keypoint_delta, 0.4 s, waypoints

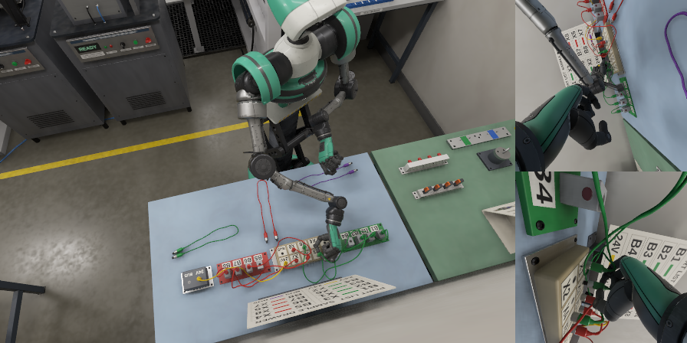R 202 1105 214, -72 47 -50, 55 -5 -83, 3, tips 18 33 107, 18 58 109, 6 45 62, -10 43 56, -22 42 51. L 304 997 540, 74 50 -45, 52 0 85, 15, tips 17 -26 106, 17 -68 108, 6 -43 74, -10 -40 66, -21 -39 59. Base. Camera 2021, -3 88 47, 100 3 0

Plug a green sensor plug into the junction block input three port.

R498506500502500497498501504t501508496i501493496m500500500r500500500l500500500 L500500500497500496502500504t500501500i500500500m500500500r500500500l500500499 B500500500
